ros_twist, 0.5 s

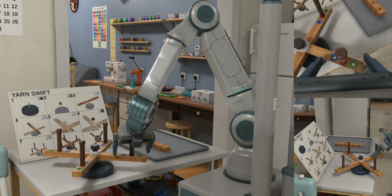R 392 226 933, 56 -27 -78, -43 -90 0, 110. Camera -580 978 1310, 75 -64 -15, -64 -76 1

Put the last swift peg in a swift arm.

twist: {linear: {x: -0.030, y: 0.028, z: 0.081}, angular: {x: 0.01, y: 0.03, z: 0.10}}
gripper: {position: 0.110}
